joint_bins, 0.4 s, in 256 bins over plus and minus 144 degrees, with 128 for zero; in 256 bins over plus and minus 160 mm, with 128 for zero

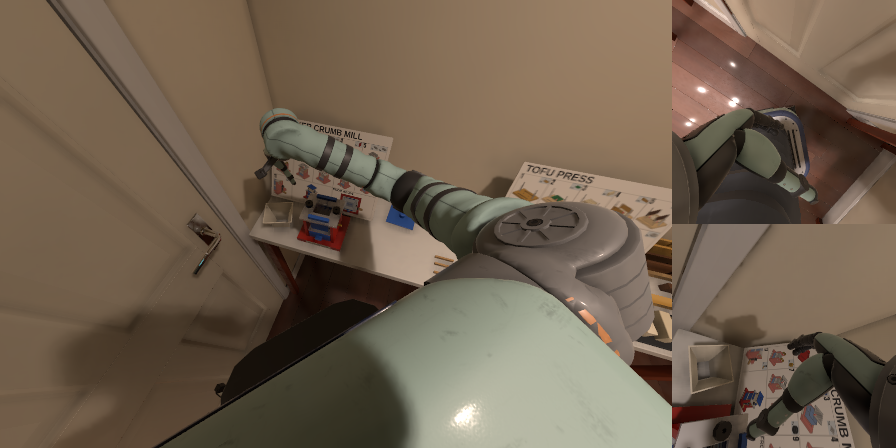R joints 45 26 -35 97 56 -109 69, 531 -128 1116, 3 -15 -99, 99 16 0, 81, tips 12 -19 99, 18 97 100, 3 98 101. L joints -7 9 -23 32 92 -17 68, 158 200 619, 53 -67 -51, 26 -44 86, 81, tips 13 10 103, 18 -89 104, 3 -90 105. Torso joints 444. Base. Head -29 57. Camera 50 -40 1562, 48 -26 -84, -48 -88 0

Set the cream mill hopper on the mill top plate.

128 128 128 128 128 128 128 255 128 128 128 128 128 128 128 128 128 127 129 126 130 126 129 131 255 128 128 128 128 128 128 128 128 128 128 128 128 128 128 128
